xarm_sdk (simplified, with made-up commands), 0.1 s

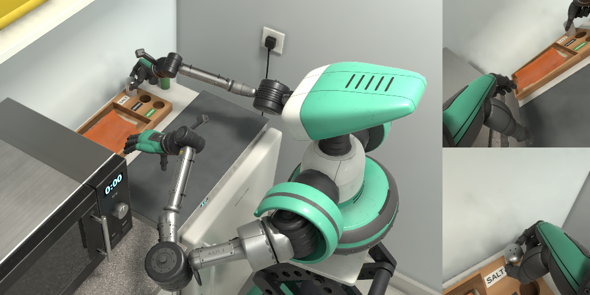R 804 -248 930, 48 35 -80, 59 -81 0, 20, tips 15 21 124, 15 68 125, 7 45 62, -10 43 55, -22 42 51. L 530 72 1006, 24 -2 -97, -97 7 -24, 92, tips 15 7 125, 21 -100 125, 4 -100 125, -13 -101 122, -27 -99 105. Base. Camera -111 995 2211, 29 -63 -72, -89 -46 5
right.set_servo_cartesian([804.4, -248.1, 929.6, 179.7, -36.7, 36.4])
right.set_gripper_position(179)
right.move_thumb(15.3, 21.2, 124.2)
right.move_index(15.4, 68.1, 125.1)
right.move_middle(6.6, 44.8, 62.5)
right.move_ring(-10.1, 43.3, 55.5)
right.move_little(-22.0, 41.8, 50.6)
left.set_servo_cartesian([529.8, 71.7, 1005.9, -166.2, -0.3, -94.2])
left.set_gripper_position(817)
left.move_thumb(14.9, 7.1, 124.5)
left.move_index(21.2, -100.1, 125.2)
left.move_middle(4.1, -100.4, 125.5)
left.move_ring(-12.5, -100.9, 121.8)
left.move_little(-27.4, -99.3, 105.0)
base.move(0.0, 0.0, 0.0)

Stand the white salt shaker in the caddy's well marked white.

right.set_servo_cartesian([804.7, -248.1, 925.1, 179.8, -36.8, 36.4])
right.set_gripper_position(46)
right.move_thumb(16.0, 35.3, 121.3)
right.move_index(17.2, 54.6, 121.5)
right.move_middle(6.6, 44.9, 62.5)
right.move_ring(-10.2, 43.5, 55.3)
right.move_little(-21.3, 40.9, 51.2)
left.set_servo_cartesian([529.6, 71.6, 1006.3, -166.2, -0.3, -94.2])
left.set_gripper_position(813)
left.move_thumb(14.6, 6.4, 124.4)
left.move_index(21.1, -99.9, 125.2)
left.move_middle(4.1, -100.6, 125.5)
left.move_ring(-12.5, -101.1, 121.7)
left.move_little(-27.6, -100.3, 104.5)
base.move(0.2, 0.0, 0.0)
